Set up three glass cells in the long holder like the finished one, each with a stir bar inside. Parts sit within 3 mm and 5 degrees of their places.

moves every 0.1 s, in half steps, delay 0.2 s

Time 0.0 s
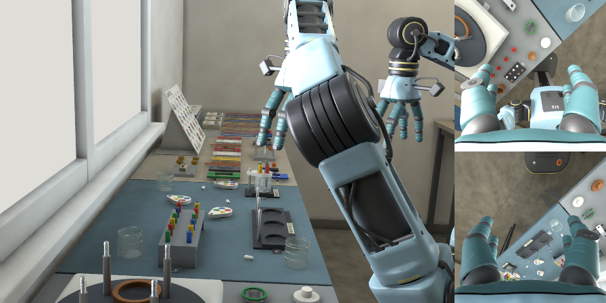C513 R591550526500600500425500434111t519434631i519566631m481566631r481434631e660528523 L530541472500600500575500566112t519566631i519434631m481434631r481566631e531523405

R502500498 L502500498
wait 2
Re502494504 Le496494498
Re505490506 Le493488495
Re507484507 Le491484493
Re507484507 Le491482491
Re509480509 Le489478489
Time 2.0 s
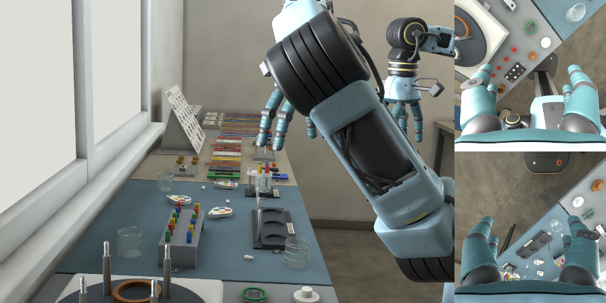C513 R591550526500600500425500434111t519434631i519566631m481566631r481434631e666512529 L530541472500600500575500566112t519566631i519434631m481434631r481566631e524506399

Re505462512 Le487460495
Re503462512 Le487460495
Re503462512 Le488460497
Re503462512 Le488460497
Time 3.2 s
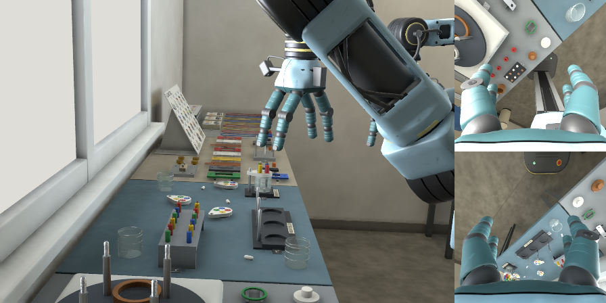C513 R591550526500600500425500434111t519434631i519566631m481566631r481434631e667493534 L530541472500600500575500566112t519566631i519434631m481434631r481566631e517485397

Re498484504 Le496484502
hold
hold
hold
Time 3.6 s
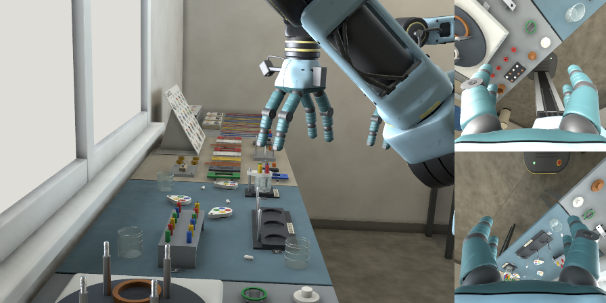C513 R591550526500600500425500434111t519434631i519566631m481566631r481434631e667489535 L530541472500600500575500566112t519566631i519434631m481434631r481566631e516481397

hold
R502498500
R507498507500502500500
R516496518500506502500e518498498
R528496533500512502500e534500495
R541496548500518504500e550504493
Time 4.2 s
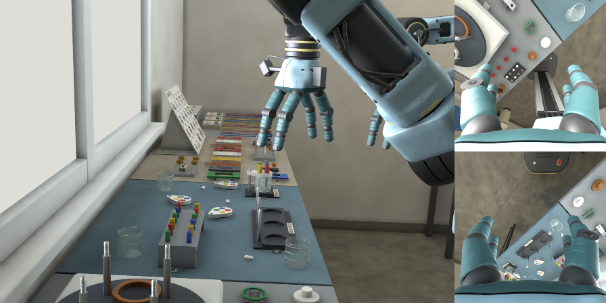C513 R592550527500600500424500435111t519434631i519566631m481566631r481434631e667488535 L530541472500600500575500566112t519566631i519434631m481434631r481566631e516481397

R555500561498522504500e563514489 L502498498
R567502567497526506500e575524486
R577510566493528509500e585536483
R583518562487528511500e591552483
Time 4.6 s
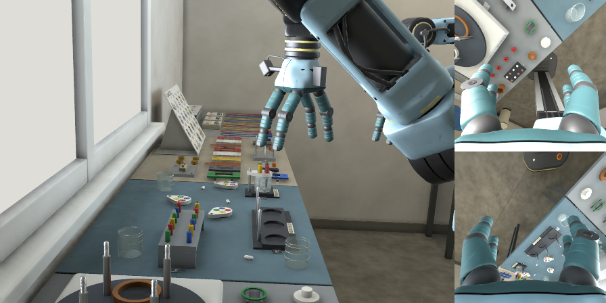C513 R599550535497600499418497443111t519434631i519566631m481566631r481434631e675489534 L530541472500600500575500566112t519566631i519434631m481434631r481566631e516480397

R584532550481526514500e592566480
R576546534476522519500e585588483
R560562514470514521500e573604486
R535576490464506526500e554618492
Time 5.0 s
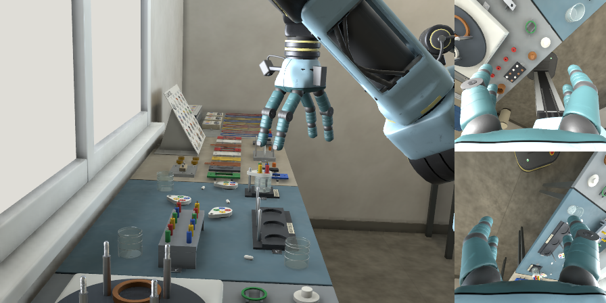C513 R612554546488599491410486458111t519434631i519566631m481566631r481434631e691498531 L530540472500600500575500566112t519566631i519434631m481434631r481566631e516480397

R503582470463494528500e532632501
R468576459465482534500e503638512
R436564462474470539500e474634521
R408548467484460542500e445622532
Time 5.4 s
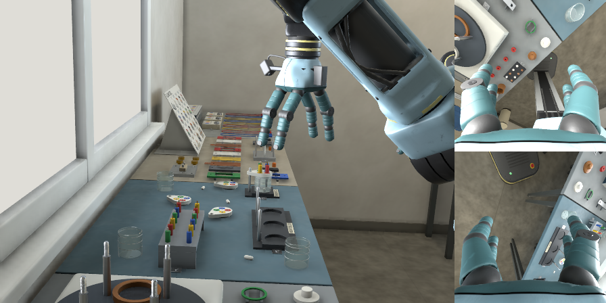C513 R617566544472592471414463466111t519434631i519566631m481566631r481434631e702519530 L530540472500600500575500566112t519566631i519434631m481434631r481566631e516480397

R386536468492450541500e416606543
R369526457500442536500e391580551
R362518446509434531500e373554553
R361510438519430526500e359522553
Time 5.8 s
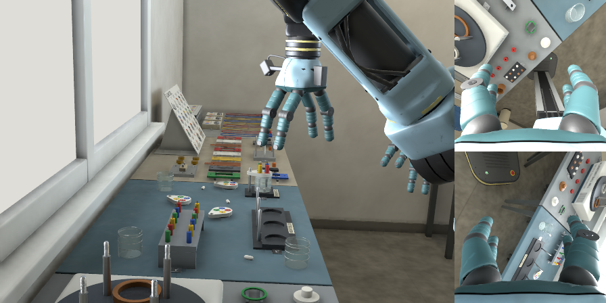C513 R601575539461579453436440452111t519434631i519566631m481566631r481434631e695541534 L530540472500600500575500566112t519566631i519434631m481434631r481566631e516480397

R369504437526428521500e356494547
R382502444534430517500e357464541
R397500452541432512500e364444530
R412500467547436505500e373428519
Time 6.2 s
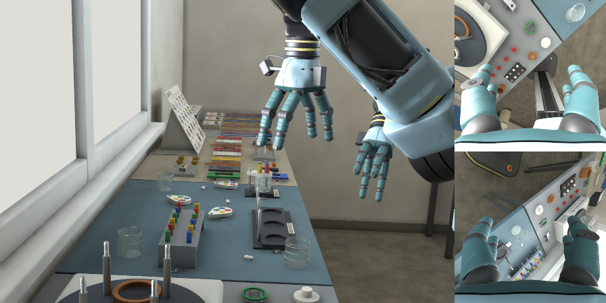C513 R577577528471579446471439426111t519434631i519566631m481566631r481434631e671547543 L530541472500600500575500566112t519566631i519434631m481434631r481566631e516480397

R428498481550440501500e384416508
R441496496552448499500e399414498
R453494509552454497500e414414489 Le498502502
R464490520550462495500e426418484
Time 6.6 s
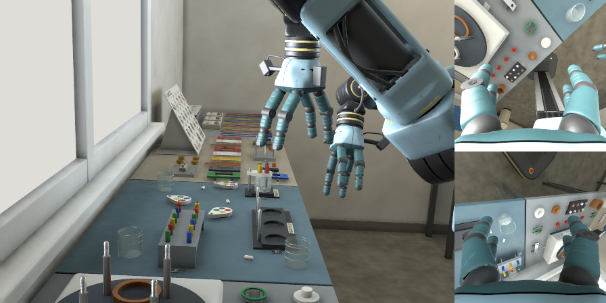C513 R563578523487591461506461408111t519434631i519566631m481566631r481434631e648536548 L530541472500600500575500566112t519566631i519434631m481434631r481566631e516480397

R473488527546468493500e440424480
R481486528540474494500e454440481
R487486526532480495500e464452482
R492486519522488496500e476466486
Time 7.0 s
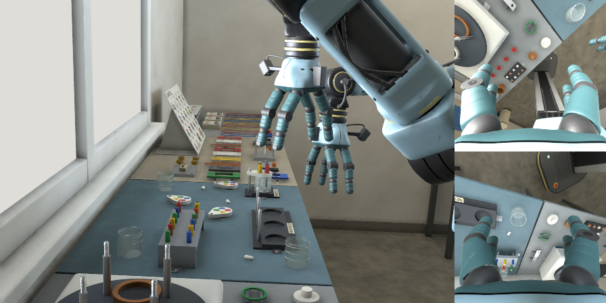C513 R556577527496599484525485404111t519434631i519566631m481566631r481434631e635522545 L530540472500600500575500566112t519566631i519434631m481434631r481566631e516480397

R495490513514494497500e483478490
hold
hold
hold
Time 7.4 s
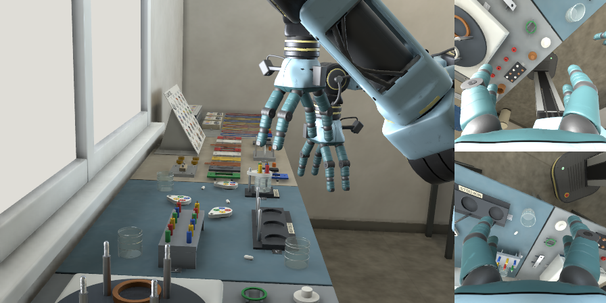C513 R554575531500600499534499406111t519434631i519566631m481566631r481434631e630515543 L530540472500600500575500566112t519566631i519434631m481434631r481566631e516480397

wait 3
R504498498
hold
R504498498
hold
hold
R471520491t500508500i500492500m500492500r500508500
R442548486t500512500i500488500m500488500r500512500
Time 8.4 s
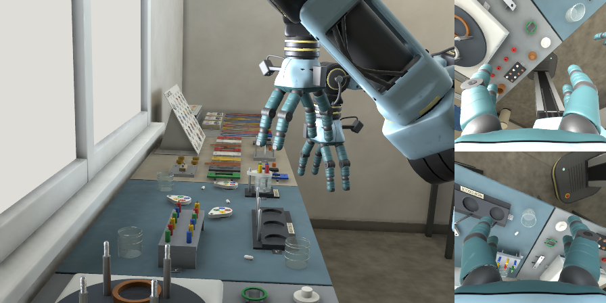C513 R554574531500600500534500406111t519434631i519566631m481566631r481434631e630514543 L530540472500600500575500566112t519566631i519434631m481434631r481566631e516480397

R430596483500498502500t500511500
R440632484t500511499i500489499m500489499r500511499
R465640490t500511500i500489500m500489500r500511500
R485622493t500511500i500489500m500489500r500511500
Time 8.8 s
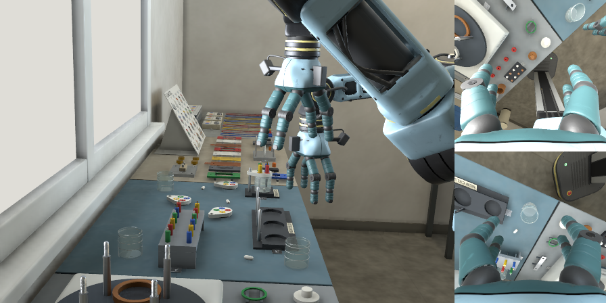C513 R545585529501600500535499406093t519446631i519555631m481555631r481445631e622518539 L530540472500600500575500566112t519566631i519434631m481434631r481566631e516480397

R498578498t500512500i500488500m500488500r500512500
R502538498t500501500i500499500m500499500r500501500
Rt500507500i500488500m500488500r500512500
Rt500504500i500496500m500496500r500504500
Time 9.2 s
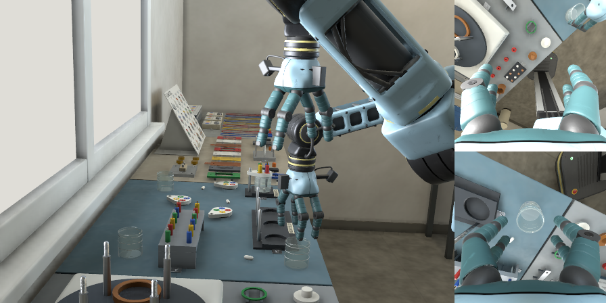C513 R542604528500600500535500406067t519459631i519543631m481543631r481457631e616529536 L530540472500600500575500566112t519566631i519434631m481434631r481566631e516480397

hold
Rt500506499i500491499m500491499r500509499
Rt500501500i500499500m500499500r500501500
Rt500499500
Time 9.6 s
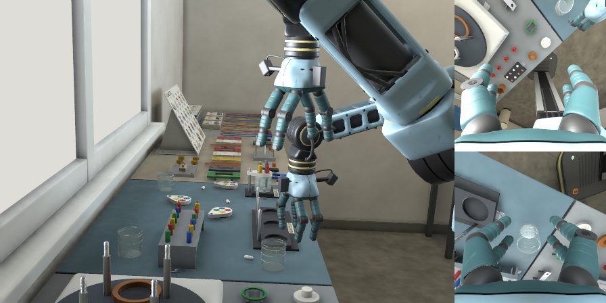C513 R542604528500600500535500406058t519463631i519538631m481538631r481462631e616529536 L529541472500600500575500566112t519566631i519434631m481434631r481566631e516480397

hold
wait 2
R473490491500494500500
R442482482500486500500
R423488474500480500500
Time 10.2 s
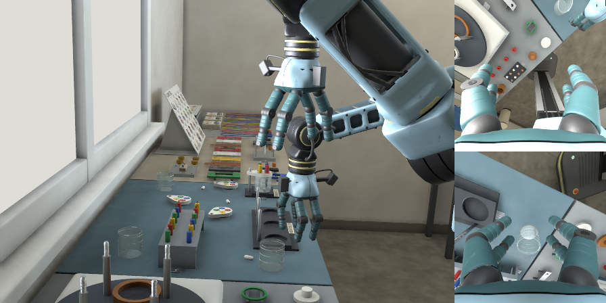C513 R542604528500600500535500406056t519463631i519536631m481536631r481464631e616529536 L530541472500600500575500566112t519566631i519434631m481434631r481566631e516480397

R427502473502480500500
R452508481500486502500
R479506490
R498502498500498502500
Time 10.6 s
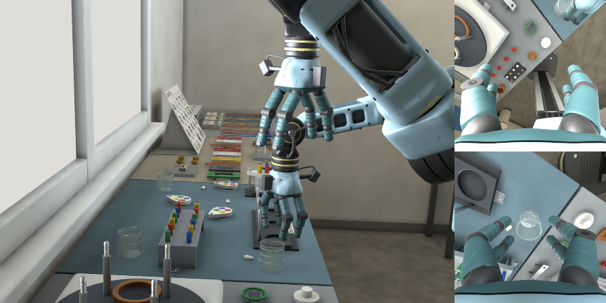C513 R532603525500600500542499409056t519463631i519536631m481536631r481464631e606531527 L530540472500600500575500566112t519566631i519434631m481434631r481566631e516480397

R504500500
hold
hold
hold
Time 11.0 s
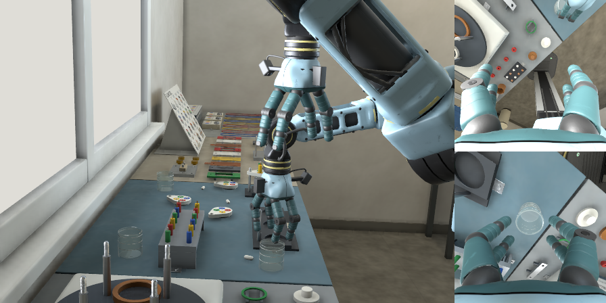C513 R528604524500600500546500411056t519463631i519536631m481536631r481464631e603532524 L530540472500600500575500566112t519566631i519434631m481434631r481566631e516480397

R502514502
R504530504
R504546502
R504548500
